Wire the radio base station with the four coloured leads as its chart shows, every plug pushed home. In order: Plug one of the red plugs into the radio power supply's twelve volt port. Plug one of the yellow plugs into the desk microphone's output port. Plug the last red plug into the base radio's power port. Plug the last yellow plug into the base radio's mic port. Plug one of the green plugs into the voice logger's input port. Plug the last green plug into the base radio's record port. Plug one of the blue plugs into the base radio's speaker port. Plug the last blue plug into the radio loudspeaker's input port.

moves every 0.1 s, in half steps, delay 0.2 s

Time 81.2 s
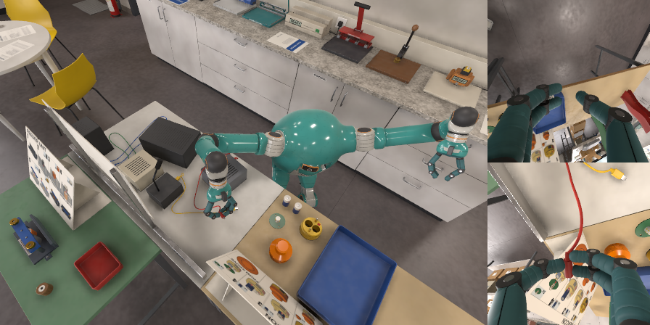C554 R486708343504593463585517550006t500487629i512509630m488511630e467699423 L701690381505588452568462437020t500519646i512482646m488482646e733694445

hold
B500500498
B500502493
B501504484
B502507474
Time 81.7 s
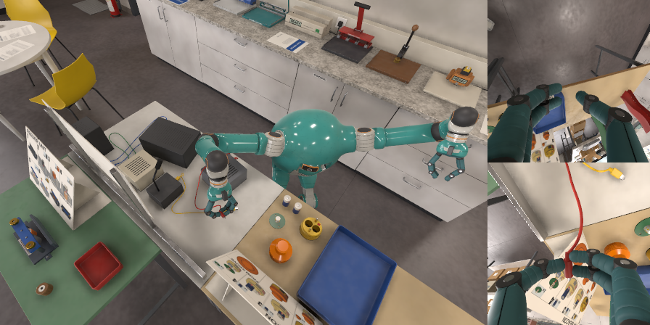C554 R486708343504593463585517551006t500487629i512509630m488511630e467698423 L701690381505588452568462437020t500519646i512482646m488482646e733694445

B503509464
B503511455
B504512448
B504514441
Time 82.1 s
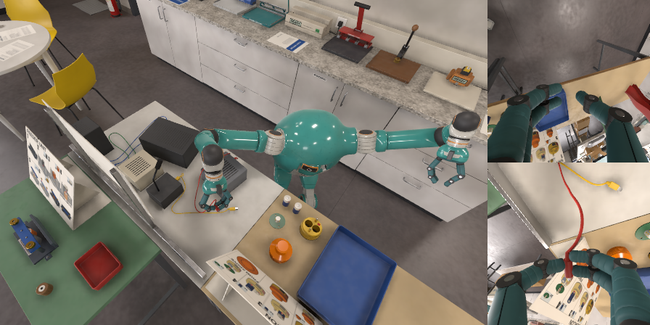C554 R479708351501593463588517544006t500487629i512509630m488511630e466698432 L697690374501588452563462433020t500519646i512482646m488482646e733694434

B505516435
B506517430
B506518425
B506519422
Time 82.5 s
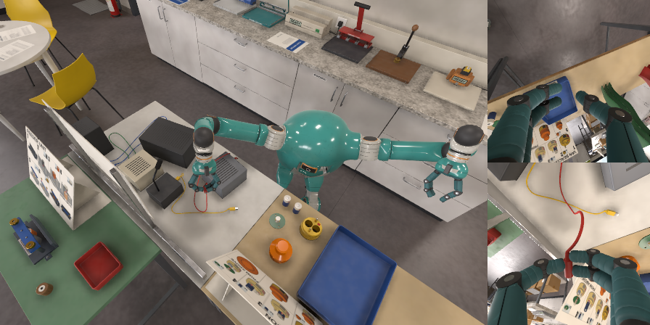C554 R465708375494593463595517526006t500487629i512509630m488511630e468698460 L683690354492588453549462421020t500519646i512482646m488482646e729694403

B506519419
B507520418
B507520417
B506519419
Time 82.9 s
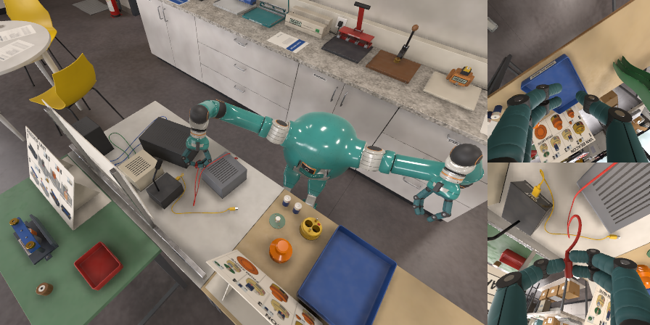C554 R454708407485593465599517503006t500487629i512509630m488511630e477699489 L661690335481588456529462412020t500519646i512482646m488482646e717694371

B506519421
B506518425
B506517429
B505516433
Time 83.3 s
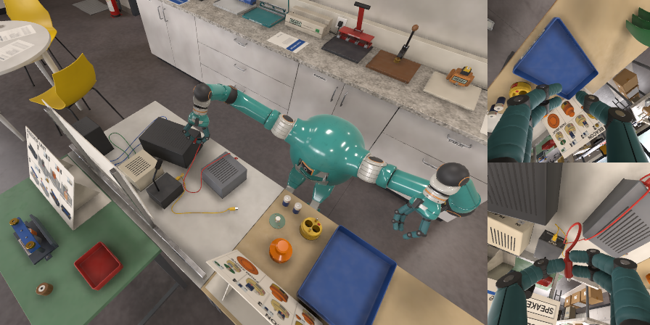C554 R451708441478593470596517479006t500487629i512509630m488511630e493699514 L634690322471588462507462408020t500519646i512482646m488482646e698694343

B504515439
B504513447
B503511455
B503509463
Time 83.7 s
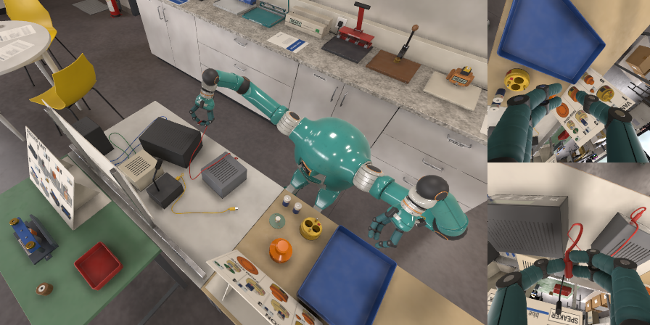C554 R454708468472593475591517461006t500487629i512509630m488511630e509699531 L611690315464588468489462408020t500519646i512482646m488482646e679694325

B502507471
B501505480
B500502490
hold
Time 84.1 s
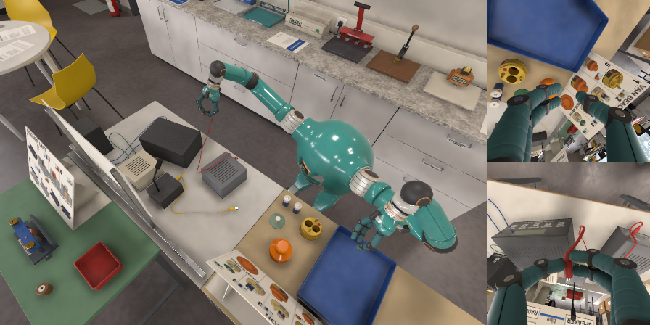C554 R458708482470593478586517452006t500487629i512509630m488511630e518699538 L599690314461588472479462410020t500519646i512482646m488482646e669694317

hold
hold
hold
hold
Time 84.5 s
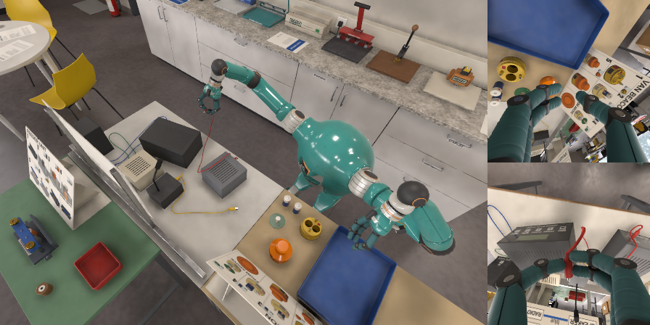C554 R458708483470593478586517451006t500487629i512509630m488511630e518698539 L597690314461588473479462410020t500519646i512482646m488482646e668694317

hold
hold
hold
hold
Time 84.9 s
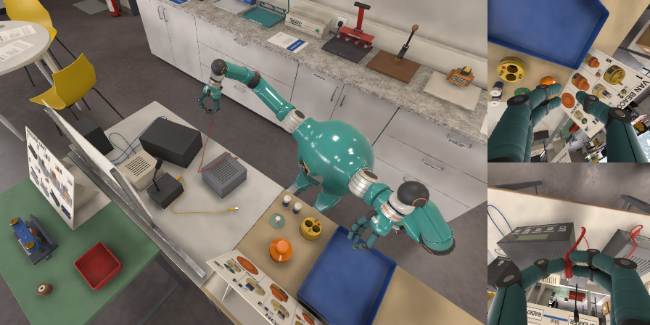C554 R458708483470593478586517451006t500487629i512509630m488511630e518698539 L597690314461588473479462410020t500519646i512482646m488482646e668694317

hold
hold
hold
hold
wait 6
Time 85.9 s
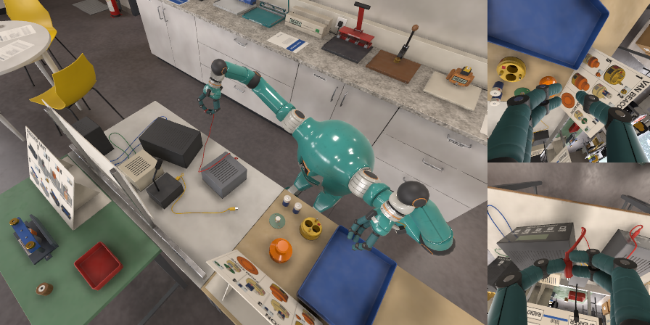C554 R458708483470593478586517451006t500487629i512509630m488511630e518698539 L597690314461588473479462410020t500519646i512482646m488482646e668694317

hold
hold
hold
hold
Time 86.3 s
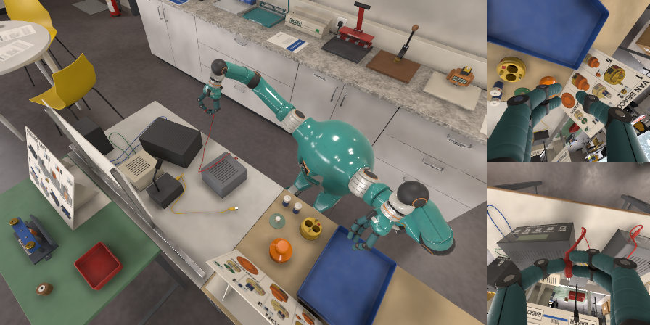C554 R458708483470593478586517451006t500487629i512508630m488511630e518698539 L597690314461588473479462410020t500519646i512482646m488482646e668694317

hold
hold
hold
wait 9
R491516518501500498500
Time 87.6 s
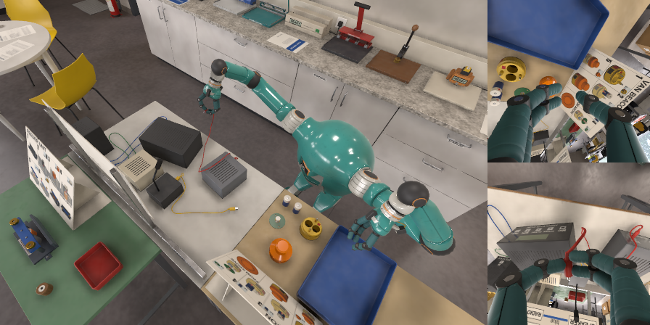C554 R458708483470593478586517451006t500487629i512508630m488511630e518698539 L597690314461588473479462410020t500519646i512482646m488482646e668694317

R480532535505500497500
R471544551507498495500
R467550558508498493500
R466556560508498493500
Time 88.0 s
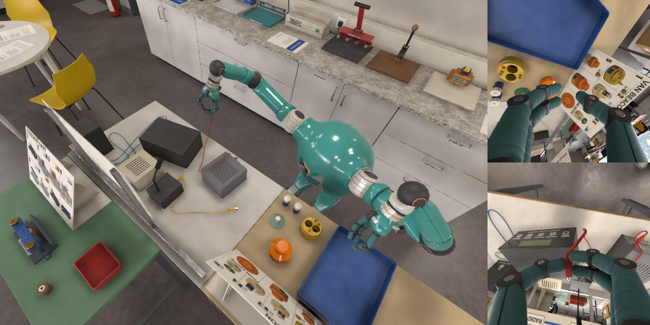C554 R455714490472594481586516452006t500487629i512508630m488511630e520700541 L597690314461588473479462410020t500519646i512482646m488482646e668694317

R464562556508498493500
R461568546510498490500
R460572532512498484500
R459576514513496477500
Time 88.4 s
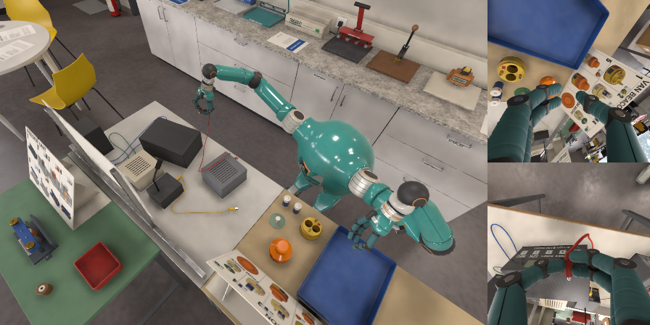C554 R447727502478597486588513454006t500487629i512508630m488511630e521701542 L597690314461588473479462410020t500519646i512482646m488482646e668694317

R461576498513496474500
R467574484512496479500
R471570475508498486500
R477562474
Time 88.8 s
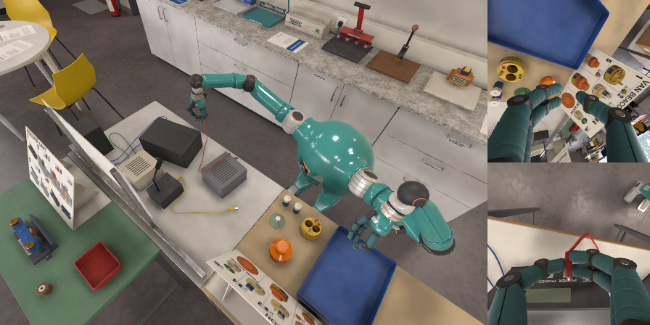C554 R440744503496600495591501458005t500487629i512508630m488511630e511701531 L597690314461588473479462410020t500519646i512482646m488482646e668694317

R483552474
R487542477e488502486
R492532481
R496514489
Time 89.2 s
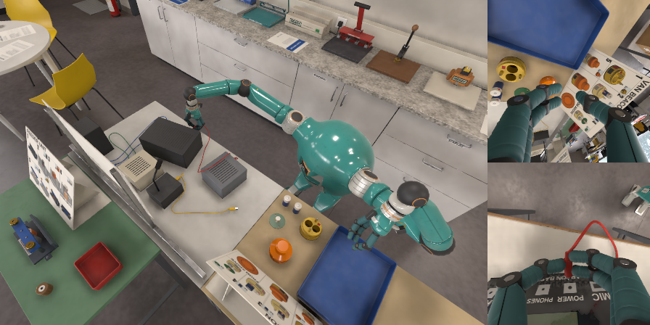C554 R436756497499600497591500458005t500487629i512508630m488511630e506703526 L597690314461588473479462410020t500519646i512482646m488482646e668694317

R498506496500500500500
hold
hold
hold
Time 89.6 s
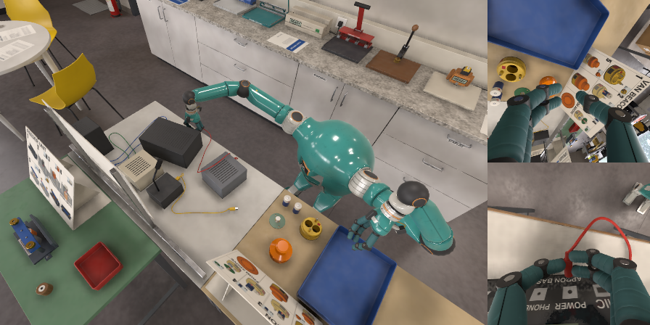C554 R435758496499600496591500458005t500487629i512508630m488511630e506703525 L597690314461588473479462410020t500519646i512482646m488482646e668694317

R496498492503500500500
R491498483503498500500
R488498476503498500500
R490498477503498500500
R491498483
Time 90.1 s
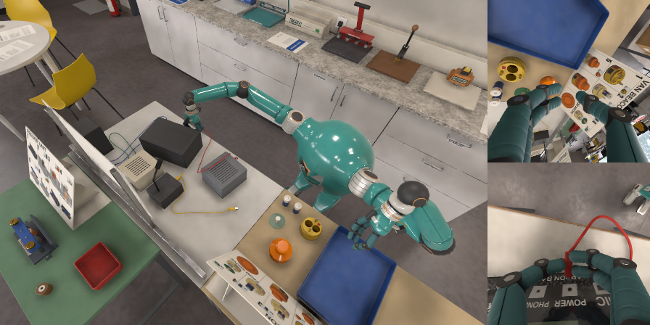C554 R434758494499600498591500459005t500487629i512508630m488511630e504703522 L597690314461588473479462410020t500519646i512482646m488482646e668694317

R494498488
R495500491
R495500491
hold
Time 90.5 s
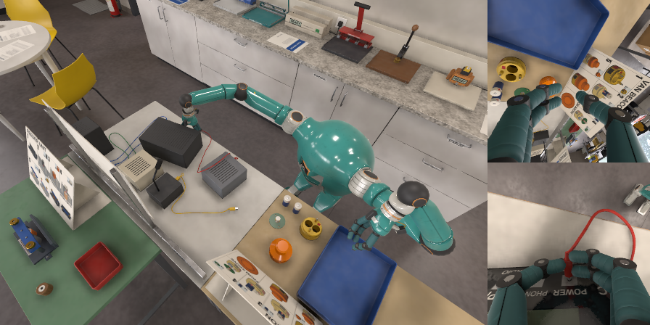C554 R432757490499600499591500459005t500487629i512508630m488511630e502703519 L597690314461588473479462410020t500519646i512482646m488482646e668694317

R499500494
hold
hold
R498500493
